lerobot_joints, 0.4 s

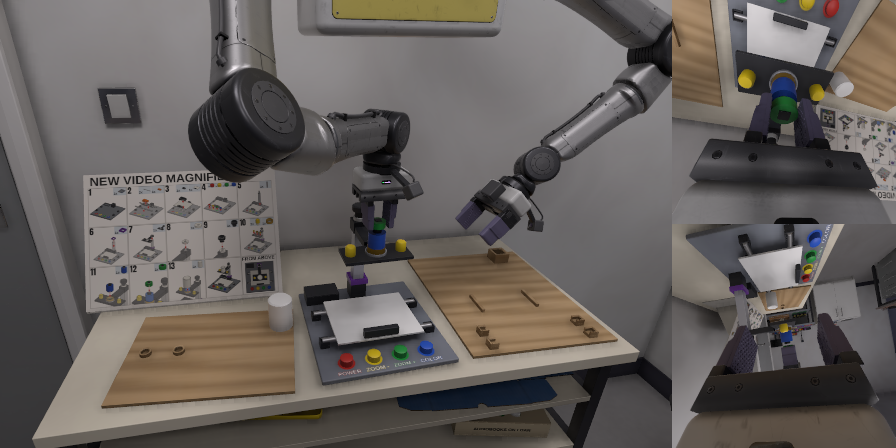R joints -27 64 -69 119 22 -9 -35, -35 -195 231, -4 71 -70, -100 -4 2, 76. L joints -50 8 -52 125 -34 -85 48, -24 19 266, 1 1 -100, -2 100 1, 30. Torso joints 651. Base. Camera -713 288 584, 88 -24 -41, -25 -97 1
{"right_j1.pos": -27.0, "right_j2.pos": 64.1, "right_j3.pos": -68.9, "right_j4.pos": 119.1, "right_j5.pos": 22.4, "right_j6.pos": -8.7, "right_j7.pos": -34.6, "right_grip.pos": 81, "left_j1.pos": -49.9, "left_j2.pos": 8.5, "left_j3.pos": -52.3, "left_j4.pos": 124.5, "left_j5.pos": -34.1, "left_j6.pos": -84.8, "left_j7.pos": 47.9, "left_grip.pos": 32, "t1.pos": 650.8, "forward.pos": 0.0, "left.pos": 0.0, "turn_left.pos": 0.0}

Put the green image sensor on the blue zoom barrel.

{"right_j1.pos": -27.0, "right_j2.pos": 64.1, "right_j3.pos": -68.9, "right_j4.pos": 119.2, "right_j5.pos": 22.4, "right_j6.pos": -8.7, "right_j7.pos": -34.6, "right_grip.pos": 81, "left_j1.pos": -49.3, "left_j2.pos": 8.4, "left_j3.pos": -51.6, "left_j4.pos": 122.7, "left_j5.pos": -33.4, "left_j6.pos": -83.3, "left_j7.pos": 48.4, "left_grip.pos": 27, "t1.pos": 650.9, "forward.pos": 0.0, "left.pos": 0.0, "turn_left.pos": 0.0}
